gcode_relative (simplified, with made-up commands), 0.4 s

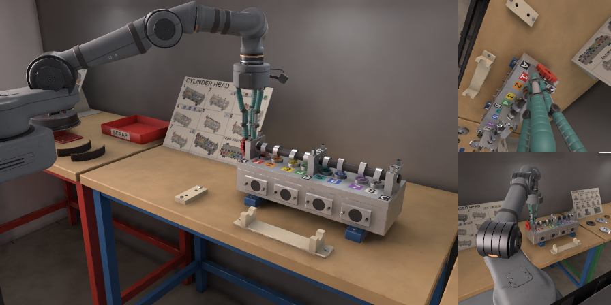R 611 -308 1012, -1 0 -100, 22 98 0, 12. Base. Camera -324 -922 1359, 76 56 -34, 59 -80 0

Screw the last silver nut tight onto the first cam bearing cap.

G91 G1 X-0.4 Y0.3 Z-0.3 A0.1 B0.1 C-24.5 S26.8
